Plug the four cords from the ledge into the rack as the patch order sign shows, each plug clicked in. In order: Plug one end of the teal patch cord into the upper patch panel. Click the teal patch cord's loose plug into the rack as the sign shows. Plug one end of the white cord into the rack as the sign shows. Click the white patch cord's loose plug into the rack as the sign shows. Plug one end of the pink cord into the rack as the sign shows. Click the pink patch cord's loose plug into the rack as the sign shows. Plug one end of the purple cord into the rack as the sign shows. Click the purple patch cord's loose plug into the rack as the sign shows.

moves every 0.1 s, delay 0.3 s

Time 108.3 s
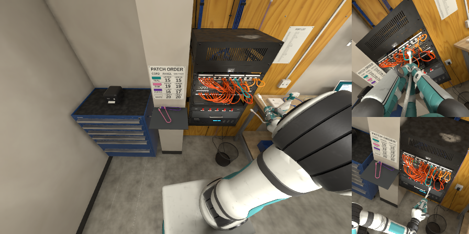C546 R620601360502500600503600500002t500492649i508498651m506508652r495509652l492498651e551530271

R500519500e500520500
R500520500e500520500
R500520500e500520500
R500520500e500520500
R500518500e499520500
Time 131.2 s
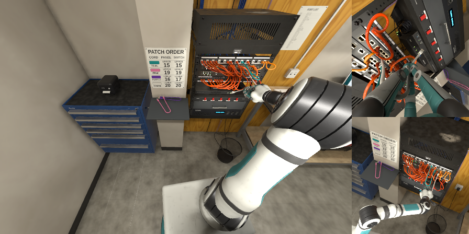C546 R614604410484537591401498483001t500491651i508498651m505507649r495507651l491497651e562534287

R504504492496494488500
R505505492499493482500
R506505492503492477500
R507505491508492472500
R507505491510493469500
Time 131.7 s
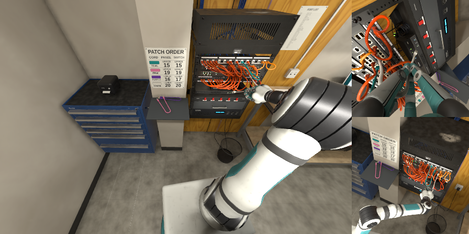C546 R615606407483544588403510477001t500491651i508498651m505507649r495507651l491497651e562534287

R507505492510493468500
R506504494510493468500
R506504496510493467500
R506504497509493467500
R507503497509494466500
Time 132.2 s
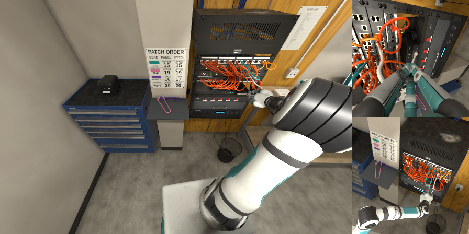C546 R619609404493537593428562470001t500492651i508498651m505507649r495507651l491497651e561533285

R507503497509495465500
R506503497509495465500
R506503497508496464500
R506503498508496463500
R504502498507496462500
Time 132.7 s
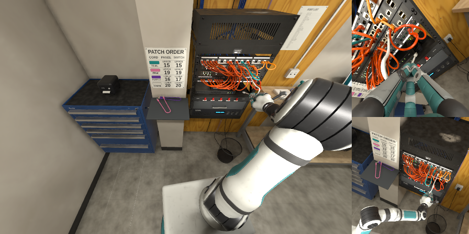C546 R623611403501523597483596478001t500492651i508498651m505507649r495507651l491497651e563534287

R503502498505497462500
R502501499504497462500
R501501499504497461500
R502501499504498461500m474463453
R502501498504499462500
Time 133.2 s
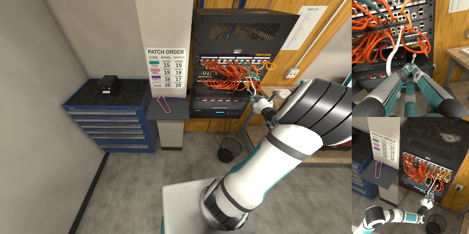C546 R626612403505509599550586489001t500492651i508498651m505507649r495507651l491497651e568536290

R501501498504500466500
R501500498503500474500
R500500498502499484500
R499500497501499493500
hold
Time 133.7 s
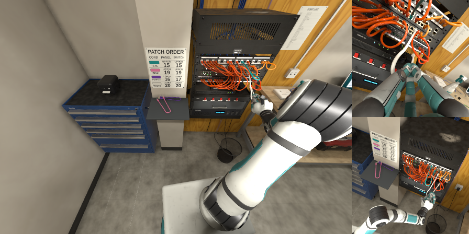C547 R628613403507499600593537494001t500492651i508498651m505508649r495507651l491497651e571539293

hold
hold
R497501498500499493500
R496501499501499485500
R496502500501499482500
R497502500501499482500
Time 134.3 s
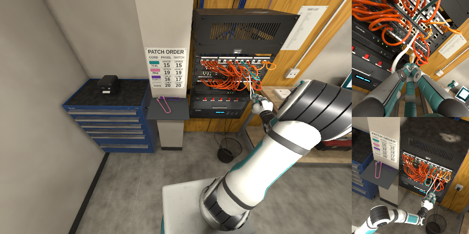C547 R628613403507497600596528494001t500492651i508498651m505508649r495507651l491497651e572539294

R498502499500499482500
R498502499500499482500
R498502499500499482500
R498502499500499482500
R498501499501499482500
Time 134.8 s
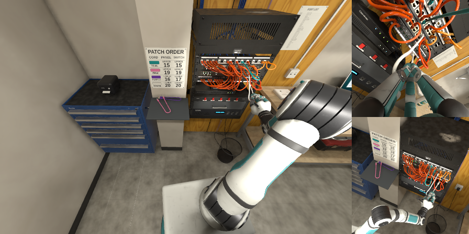C547 R627613405506495600600498494001t500492651i508498651m505508649r495507651l491497651e574541296

R499501499501498482500
R499502499500498482500
R499501499500499484500
R499501498500499490500
hold
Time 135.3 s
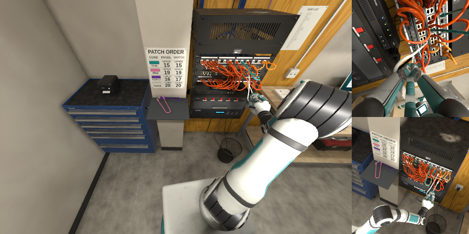C547 R627614406504492600594466494001t500492651i508498651m505508649r495507651l491497651e576542298

hold
hold
hold
R496500498500501498500
R494499500501504497500
R493499500502505498500
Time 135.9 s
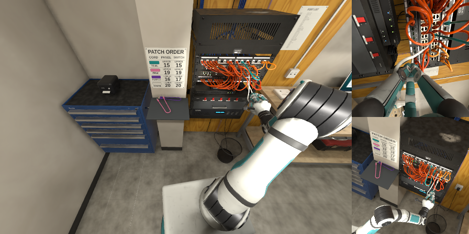C547 R627614407502491600587452494001t500492651i508498651m505508649r495507651l491497651e576543298

R493499501502505498500
R493498502502505497500l552516449
R493498503502504497500
R495499502501502499500
R498500500500501500500
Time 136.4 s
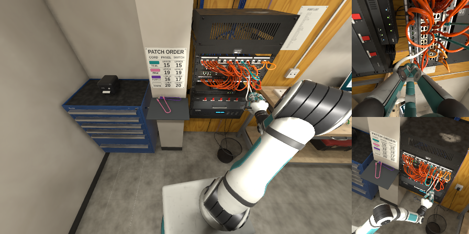C546 R626613408510488599585449486001t500492651i508498651m505508649r495507651l491498651e574542299

hold
R498499498
hold
hold
hold
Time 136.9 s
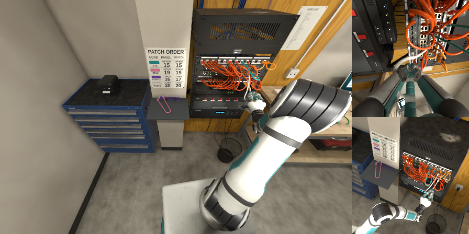C546 R625613409515487598583448480001t500492651i508498651m505508649r495507651l491497651e572542300

R500498499499500494500
R501497500498501489500
R501497500499501492500
hold
hold
